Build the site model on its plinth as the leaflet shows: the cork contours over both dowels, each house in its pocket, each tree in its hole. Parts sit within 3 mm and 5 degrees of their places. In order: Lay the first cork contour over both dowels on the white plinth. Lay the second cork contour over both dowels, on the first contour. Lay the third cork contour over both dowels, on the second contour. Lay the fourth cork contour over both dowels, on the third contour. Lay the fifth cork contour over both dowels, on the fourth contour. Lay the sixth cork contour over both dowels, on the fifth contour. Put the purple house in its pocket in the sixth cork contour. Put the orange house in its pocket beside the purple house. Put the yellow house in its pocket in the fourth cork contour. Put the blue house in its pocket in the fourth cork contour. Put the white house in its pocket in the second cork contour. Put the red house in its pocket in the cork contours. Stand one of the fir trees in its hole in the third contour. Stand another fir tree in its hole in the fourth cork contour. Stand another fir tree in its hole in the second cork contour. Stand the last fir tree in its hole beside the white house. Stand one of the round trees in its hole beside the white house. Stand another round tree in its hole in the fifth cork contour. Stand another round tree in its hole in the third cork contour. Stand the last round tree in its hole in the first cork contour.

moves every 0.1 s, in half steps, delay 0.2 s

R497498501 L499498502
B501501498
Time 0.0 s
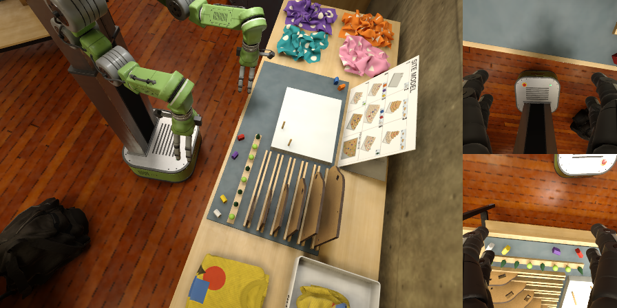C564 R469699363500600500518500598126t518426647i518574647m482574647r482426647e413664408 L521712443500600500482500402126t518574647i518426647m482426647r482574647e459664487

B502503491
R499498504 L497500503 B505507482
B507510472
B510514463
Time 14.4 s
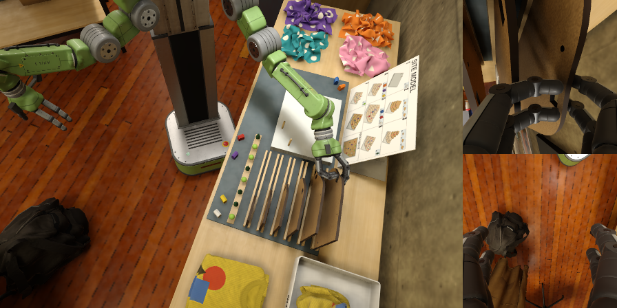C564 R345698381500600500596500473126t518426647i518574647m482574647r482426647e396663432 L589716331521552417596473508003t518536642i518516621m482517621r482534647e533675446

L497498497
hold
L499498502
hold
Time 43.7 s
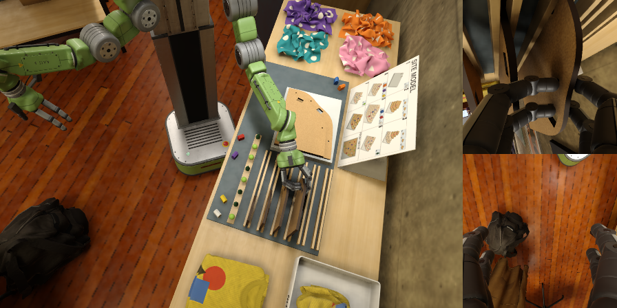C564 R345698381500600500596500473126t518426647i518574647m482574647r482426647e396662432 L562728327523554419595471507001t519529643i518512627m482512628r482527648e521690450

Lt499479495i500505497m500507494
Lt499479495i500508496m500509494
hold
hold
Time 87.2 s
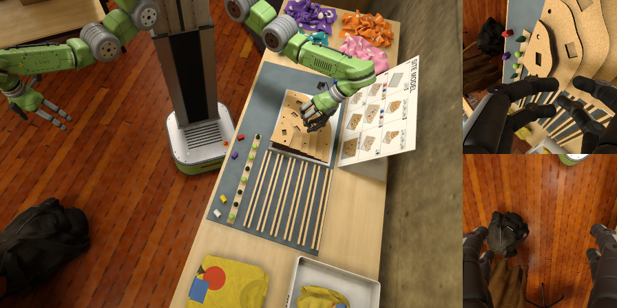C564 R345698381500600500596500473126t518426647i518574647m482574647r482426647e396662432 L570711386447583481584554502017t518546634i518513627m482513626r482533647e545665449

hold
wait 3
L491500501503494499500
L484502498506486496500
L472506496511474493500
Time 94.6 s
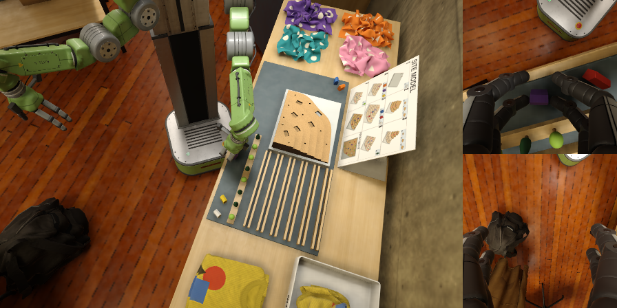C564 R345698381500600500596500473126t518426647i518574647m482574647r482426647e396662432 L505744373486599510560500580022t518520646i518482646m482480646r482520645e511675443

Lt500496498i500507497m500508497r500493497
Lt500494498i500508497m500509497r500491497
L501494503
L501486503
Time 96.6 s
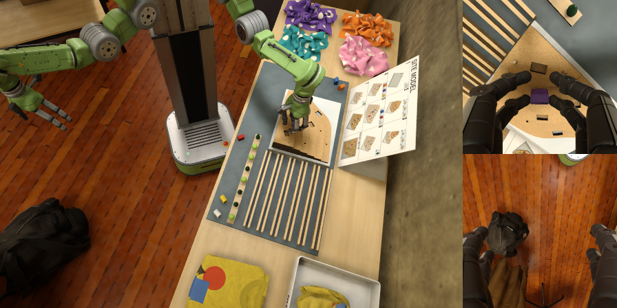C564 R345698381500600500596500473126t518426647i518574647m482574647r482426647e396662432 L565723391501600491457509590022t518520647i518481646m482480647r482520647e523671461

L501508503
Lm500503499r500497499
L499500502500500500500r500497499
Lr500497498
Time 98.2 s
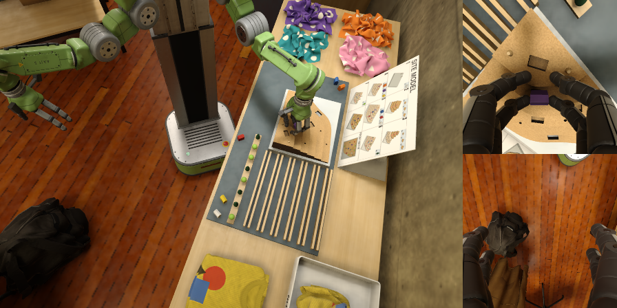C564 R345698381500600500596500473126t518426647i518574647m482574647r482426647e396662432 L565727392500600491455508589022t518520647i518481646m482480647r482519646e523672461

L508504503500498517500m500505499
L508502503501500515500
L508502501500500513500
L508502503499500508500r500497499
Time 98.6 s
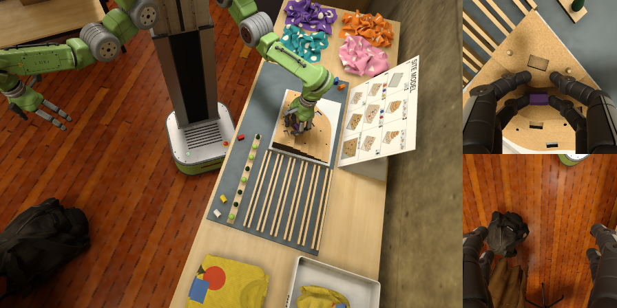C564 R345698381500600500596500473126t518426647i518574647m482574647r482426647e396662432 L566728392488599492454502589022t518520647i518481646m482480647r482519647e527670458

L506502502500500506500
hold
hold
hold
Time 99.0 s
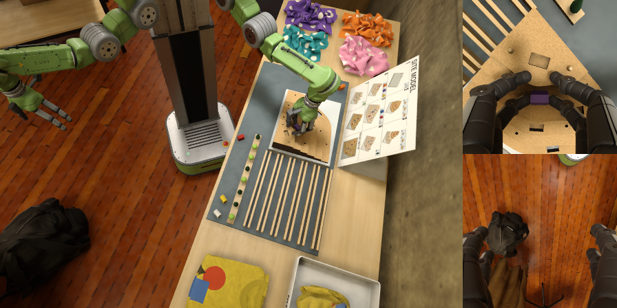C564 R345698381500600500596500473126t518426647i518574647m482574647r482426647e396662432 L567728392483598492454499589022t518520647i518481646m482481647r482519647e529669457

Lt500505500i500494501m500499499r500502499
Lt500511500i500488501m500492499r500509499
Li500489500m500489499r500511499
Lm500490500
hold
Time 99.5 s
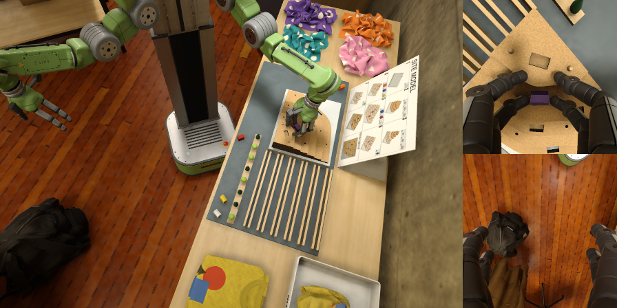C564 R345698381500600500596500473126t518426647i518574647m482574647r482426647e396662432 L567728392484598492454499589041t518529647i518472647m482475646r482526646e529669457

Lm500498501r500501501
L499494502
L499490502
L504480506500498500500
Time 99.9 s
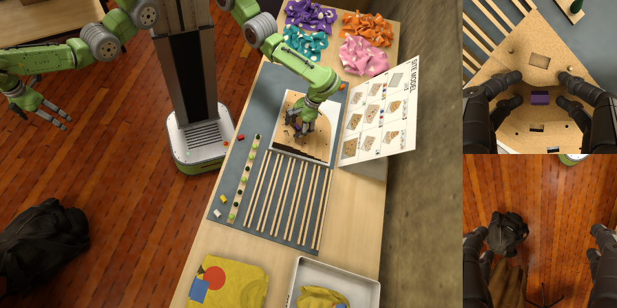C564 R345698381500600500596500473126t518426647i518574647m482574647r482426647e396662432 L567728392484598492454499589045t518530647i518469646m482469647r482531647e529669457

L511472512500494500500
L523468525503484499500
L542474542503472499500
L563484562503458497500
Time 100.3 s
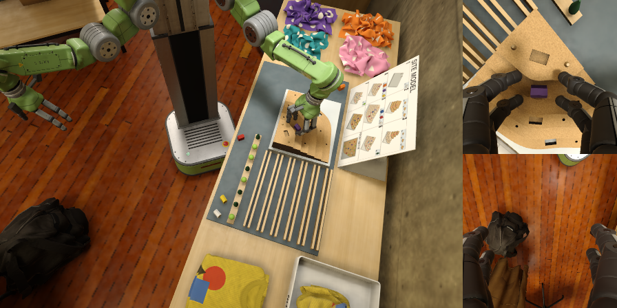C564 R345698381500600500596500473126t518426647i518574647m482574647r482426647e396662432 L570723394484598492449499586045t518530647i518469646m482469647r482530647e529667458

L578498579504448495500e510506527
L585506583506442494500e512510526
L588512586506440496500
L589516584506440496500
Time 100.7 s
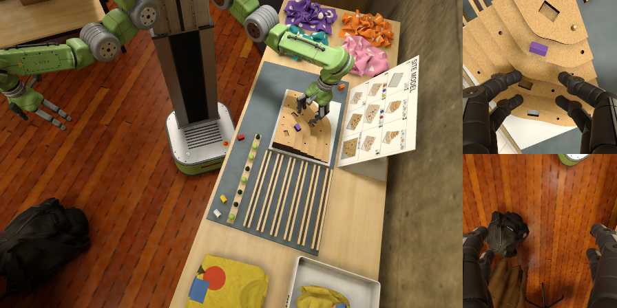C564 R345698381500600500596500473126t518426647i518574647m482574647r482426647e396662432 L585722408490599490423499563045t518530647i518469646m482469647r482530647e531667463

L589520584508440496500
L589522584508442496500
L588522586508442496500
L588524586508440496500
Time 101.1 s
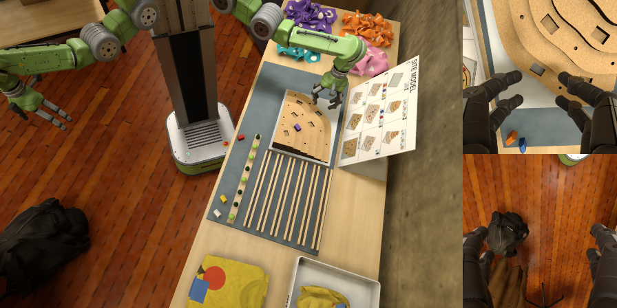C564 R345698381500600500596500473126t518426647i518574647m482574647r482426647e396662432 L603725425496600491403498526045t518530647i518469646m482469647r482530647e538667466

L589526584509440499500
L586530581509444499500
L583534578507446498500
L572536568507452498500
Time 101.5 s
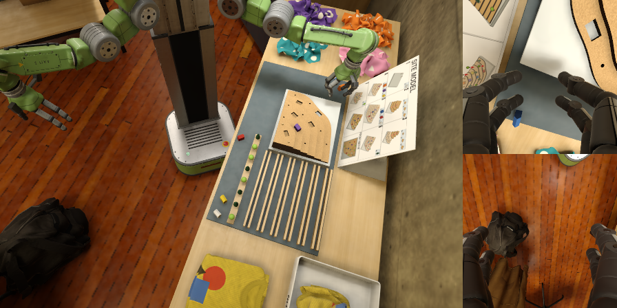C564 R345698381500600500596500473126t518426647i518574647m482574647r482426647e396662432 L622731443498600496401498484045t518530647i518469646m482469647r482530647e549666468

L554534551504462499500
L535528533503476499500
L516520516
L505508504501496496500
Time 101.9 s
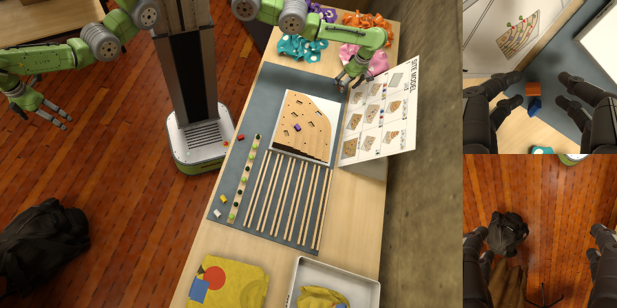C564 R345698381500600500596500473126t518426647i518574647m482574647r482426647e396662432 L634738454498600499410498457045t518530647i518469646m482469647r482530647e560664470

L500502500
hold
L497500501500502500500
hold
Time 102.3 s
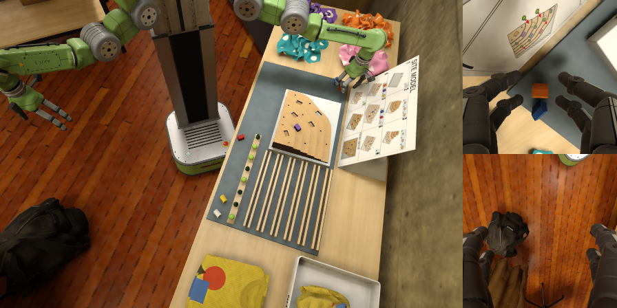C564 R345698381500600500596500473126t518426647i518574647m482574647r482426647e396662432 L635740455500600499410500456045t518530647i518469646m482469647r482530647e560665470

hold
L497506501t500494500i500505500m500506500r500494500
L497512503502500501500t500489500i500511500m500512500r500489500
L496516505t500497499i500504499m500505499r500495499e500510500
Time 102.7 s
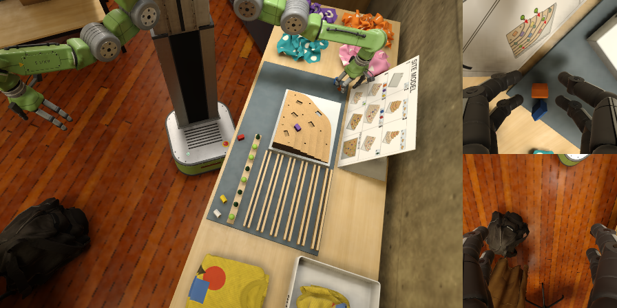C564 R345698381500600500596500473126t518426647i518574647m482574647r482426647e396662432 L635740455500600499410499456043t518529647i518470646m482470647r482529647e560665470

L499514504t500493498i500510498m500510497r500489497e500510500
L499512502t500497500i500503500m500503500r500497500e500508500
Li500503501r500498501
L497502501t500501500i500499500m500501500r500499500
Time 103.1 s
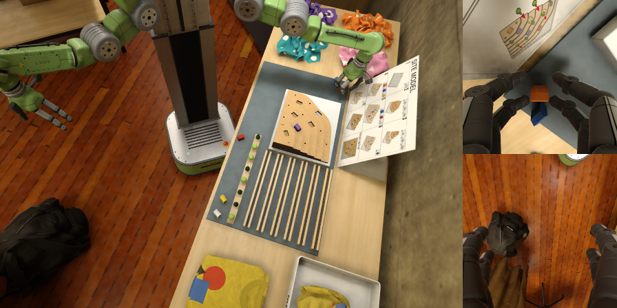C564 R345698381500600500596500473126t518426647i518574647m482574647r482426647e396662432 L634744455499600500410499456024t518520646i518480645m482480646r482520646e561666470

Lt500498499i500505499m500506498r500494498
Lt500496498i500507497m500509497r500491497
Lt500494499i500508498m500510497r500490497
L499492502t500496499
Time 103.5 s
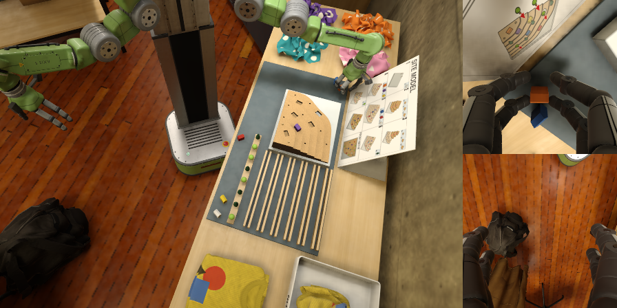C564 R345698381500600500596500473126t518426647i518574647m482574647r482426647e396662432 L634744455499600500410499456019t518518645i518483645m482481646r482519646e561667470

L498486499
L493474495500504500500t500504502i500494503m500500501r500501501
L485464488501510498500t500505502i500493503
L467458474503520499500
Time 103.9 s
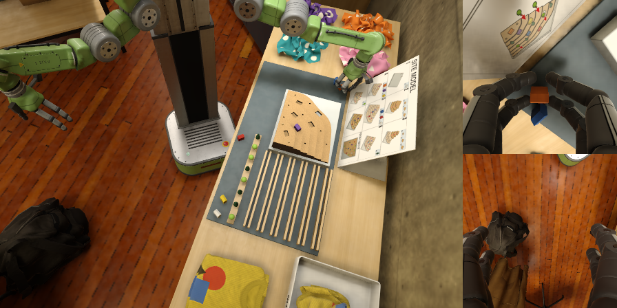C564 R345698381500600500596500473126t518426647i518574647m482574647r482426647e396662432 L634742454499600500410499457012t518515645i518487644m482480646r482519646e560666470

L445456457503532499500
L426458438504548499500r500499500
L412460424504556499500
Re500498500 L404464417504562499500m500502499e429512484
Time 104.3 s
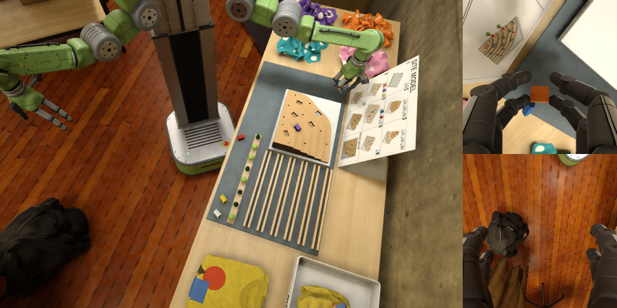C564 R345698381500600500596500473126t518426647i518574647m482574647r482426647e396662432 L624733446501600502403502478022t518519646i518481647m482480647r482520647e550666468

L403464419504562499500r500498499
L403468419505564498500m500502499
L403470419505564498500
L401472419503564497500
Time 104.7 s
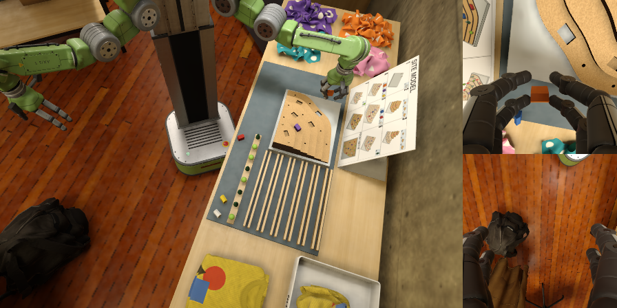C564 R345698381500600500596500473126t518426647i518574647m482574647r482426647e396662432 L605725429506600505402504522022t518519646i518481647m482480647r482520647e535668466

L402470417503562497500r500498499
L401472419503564497500m500502499
L403476419501564496500r500497499
L403486419499564496500m500503500r500497500
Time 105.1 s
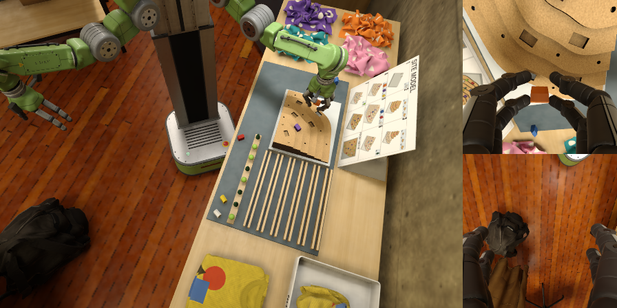C564 R345698381500600500596500473126t518426647i518574647m482574647r482426647e396662432 L585719412511599504422506562022t518519646i518481647m482480647r482520646e525668465

L403494419499564496500
L406506423499562496500
L415514430499556496500
L433522443499544497500m500503499r500497499
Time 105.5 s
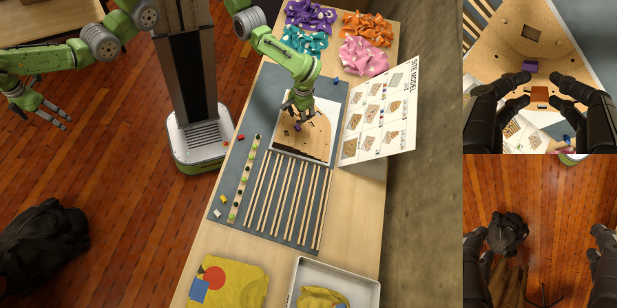C564 R345698381500600500596500473126t518426647i518574647m482574647r482426647e396662432 L565718396516599499457508590022t518519646i518481647m482480647r482520647e519669464

L452524462498530499500
L475520481497518501500
L491512495
L499506502
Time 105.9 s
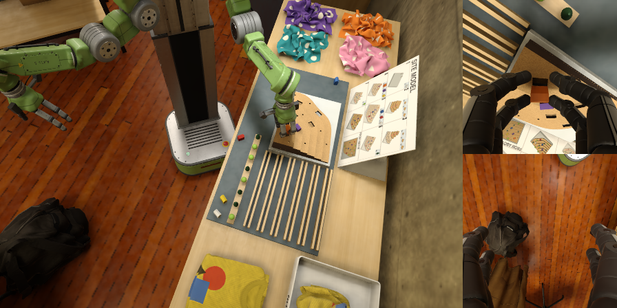C564 R345698381500600500596500473126t518426647i518574647m482574647r482426647e396662432 L554722386517598494480509598022t518519646i518481647m482480647r482520647e517671462

L501502503500500500500
Lm500504499
hold
L501500503m500504498r500496498
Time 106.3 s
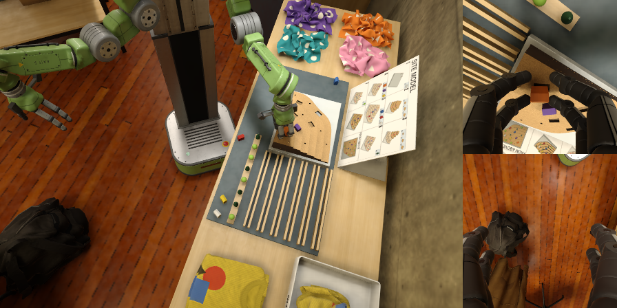C564 R345698381500600500596500473126t518426647i518574647m482574647r482426647e396662432 L554723386517598494481509598022t518519646i518481647m482480647r482520647e517671462

L501504503502498494500
L503508503501498490500
L501508503r500496499
L501506504
L499504504
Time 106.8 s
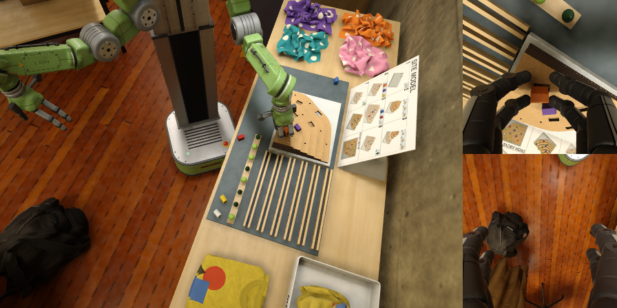C564 R345698381500600500596500473126t518426647i518574647m482574647r482426647e396662432 L554724386521598495480509598022t518519646i518481647m482481646r482519646e516672462

L496502505
L494500504
L496498505502500501500m500504499
L501500503502500505500
